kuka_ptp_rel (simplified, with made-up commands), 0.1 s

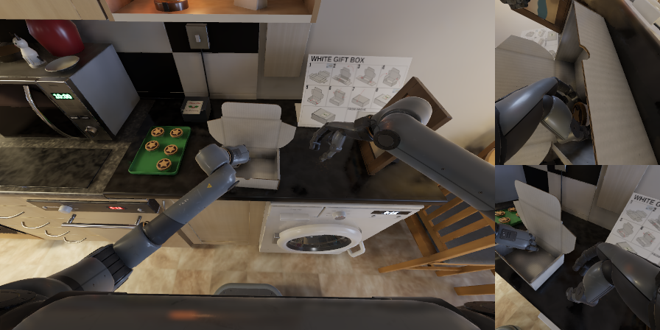R joints 12 75 -15 128 77 -59 42, 510 -218 164, -18 39 -91, 98 19 -11, 36, tips 17 21 124, 26 73 124, 6 73 125, -13 41 66. L joints 16 24 -41 107 8 -57 -21, 581 54 24, 51 25 -82, -44 90 0, 29, tips 17 -14 123, 26 -76 125, 6 -44 69, -13 -41 61. Torso joints 756. Base. Head 1 52. Camera 125 1 589, 61 1 -79, 1 -100 0

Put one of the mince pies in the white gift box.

R: GRIP(35.7)
L: GRIP(29.6)
L: SET_thumb({thumb_x -0.7, thumb_y 3.7, thumb_z -0.6})
L: SET_index({index_x -0.1, index_y -3.4, index_z 0.3})
